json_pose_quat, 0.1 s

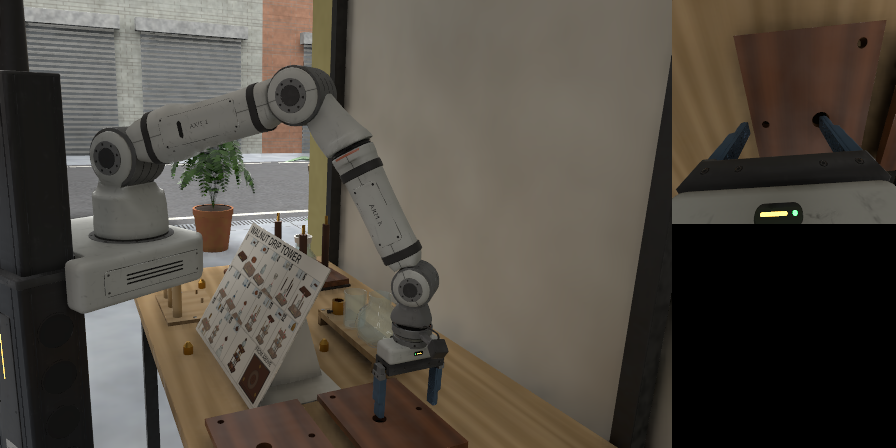R 209 -578 771, 0 0 -100, -88 47 1, 100. Base. Camera -591 -984 1293, 79 57 -22, 59 -81 3
{"arm": {"position": [0.209, -0.578, 0.771], "rotation": [0.001, 0.513, -0.858, -0.003], "gripper": 0.100}, "base": [0.000, 0.000, 0.000]}

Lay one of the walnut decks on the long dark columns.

{"arm": {"position": [0.209, -0.578, 0.766]}}
